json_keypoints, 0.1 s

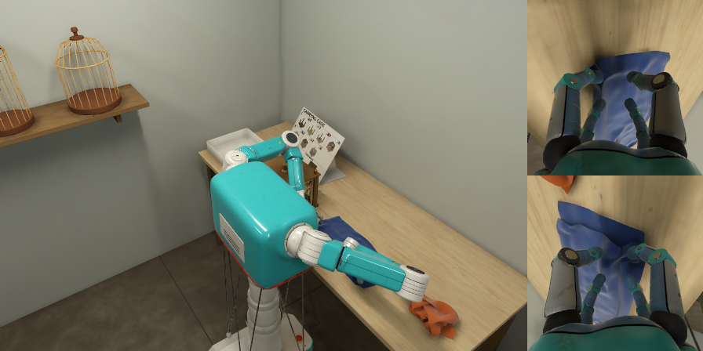R 333 -243 48, 43 0 -90, -65 69 -31, 46, tips 0 -30 123, 29 0 123, 0 30 124, -29 0 123. L 341 95 61, 45 1 -89, 62 72 32, 45, tips 0 30 123, 29 0 123, 0 -29 123, -29 0 123. Base. Camera -559 -982 1353, 41 70 -59, 85 -52 -2
{"right": {"points": [280.9, -243.4, 155.9, 354.0, -266.4, 57.9, 311.0, -220.5, 37.4], "thumb": [0.0, -29.8, 123.3], "index": [29.4, 0.0, 123.1], "middle": [0.0, 29.7, 123.5], "ring": [-29.5, 0.0, 123.3]}, "left": {"points": [287.4, 94.0, 167.8, 361.6, 118.6, 71.1, 321.2, 71.8, 50.2], "thumb": [0.0, 29.5, 123.1], "index": [29.5, 0.0, 123.3], "middle": [0.0, -29.2, 122.9], "ring": [-29.1, 0.0, 123.3]}, "base": [0.0, 0.0, 0.000]}

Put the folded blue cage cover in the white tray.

{"right": {"points": [283.6, -243.4, 161.6, 354.6, -266.4, 62.0, 311.4, -220.6, 42.5], "thumb": [0.0, -29.7, 123.3], "index": [29.5, 0.0, 123.0], "middle": [0.0, 29.6, 123.6], "ring": [-29.4, 0.0, 123.3]}, "left": {"points": [289.6, 93.7, 173.5, 363.1, 116.3, 75.7, 319.8, 72.1, 54.8], "thumb": [0.0, 29.4, 123.1], "index": [29.2, 0.0, 123.2], "middle": [0.0, -29.3, 122.9], "ring": [-29.0, 0.0, 123.4]}, "base": [-0.1, 0.0, 0.000]}
